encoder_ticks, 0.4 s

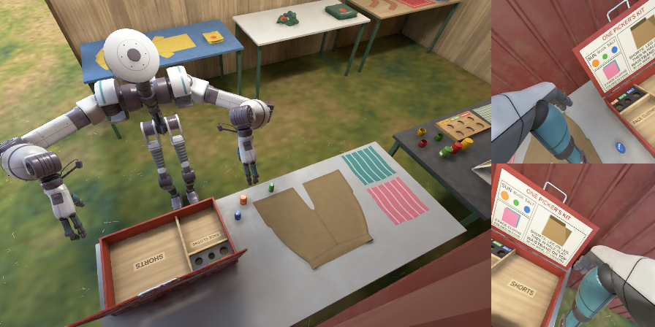R joints 111 64 -63 107 71 -86 40, 733 -353 430, -1 -1 -100, 100 0 -1, 119, tips 21 -14 152, 30 130 154, 6 130 155. L joints 92 57 -36 108 63 -98 35, 729 352 432, 0 0 -100, -100 0 0, 119, tips 22 14 152, 30 -130 154, 6 -130 154. Torso joints 469. Base. Camera 1389 104 1369, -58 22 -78, 34 94 0
3307,2774,1336,3266,2857,1069,2498,119,21,-14,152,30,130,154,6,130,155,3095,2691,1634,3275,2761,937,2445,119,22,14,152,30,-130,154,6,-130,154,469,0,0,2048

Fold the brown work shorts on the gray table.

3307,2774,1336,3266,2856,1069,2499,119,21,-14,152,30,130,154,6,130,155,3094,2691,1635,3275,2761,938,2445,119,22,14,152,30,-130,154,6,-130,154,469,-3,39,2033
